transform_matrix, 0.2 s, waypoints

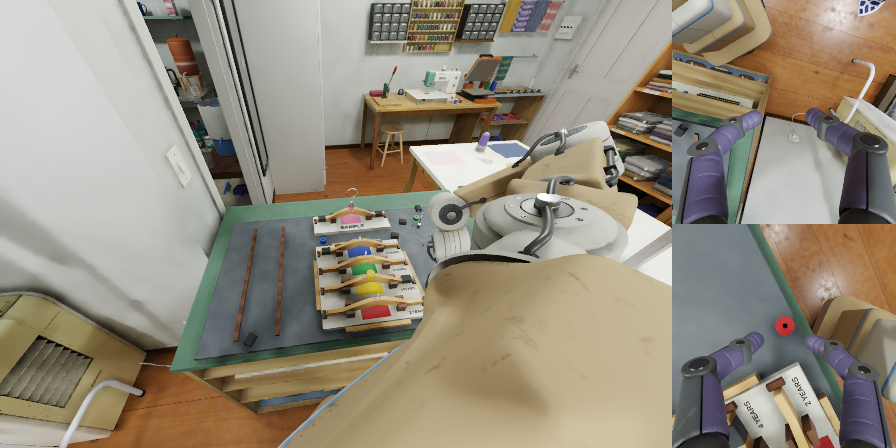R 34 -492 72, -29 -11 -95, -33 94 0, 39, tips 0 -28 146, 0 28 147. L 374 248 228, -1 0 -100, 39 92 0, 41, tips 0 29 146, 0 -29 146. Base. Head -48 43. Camera 70 -64 651, 49 -55 -68, -75 -67 0
right matrix: -0.897 -0.330 -0.294 0.034 -0.313 0.944 -0.105 -0.492 0.312 -0.002 -0.950 0.072; gripper: 0.039; thumb: 0.000 -0.028 0.146; index: 0.000 0.028 0.147
left matrix: -0.919 0.395 -0.005 0.374 0.395 0.919 0.004 0.248 0.006 0.002 -1.000 0.228; gripper: 0.041; thumb: 0.000 0.029 0.146; index: 0.000 -0.029 0.146
base: 0.000 0.000 0.000
head: -0.842 0.749

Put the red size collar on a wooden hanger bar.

right matrix: -0.897 -0.331 -0.294 0.033 -0.315 0.943 -0.104 -0.490 0.312 -0.001 -0.950 0.065
left matrix: -0.919 0.395 -0.005 0.374 0.395 0.919 0.003 0.248 0.006 0.001 -1.000 0.228
